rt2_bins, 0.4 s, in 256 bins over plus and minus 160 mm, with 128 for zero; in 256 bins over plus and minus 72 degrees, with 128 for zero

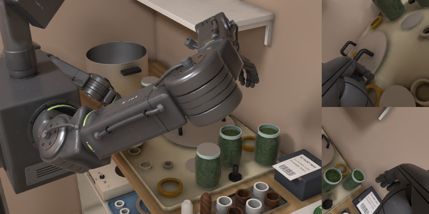R 512 -159 346, 0 0 -100, 97 26 0, 81, tips 13 -10 103, 18 89 104, 3 90 105, -11 90 102, -24 88 86. L 415 218 60, 9 1 -100, -94 33 -8, 54, tips 13 6 105, 13 -84 105, 5 -37 62, -8 -34 55, -18 -33 50. Base. Camera -120 -899 832, 43 76 -49, 86 -51 -3

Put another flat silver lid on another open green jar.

0 128 128 128 128 128 128 0 128 128 128 128 128 128 128 128 128 128 128 128 128 128 128 127 128 109 128 128 128 86 128 128 128 128 128 128 128 128 128 128 128 128 128 128 128 128 128 128
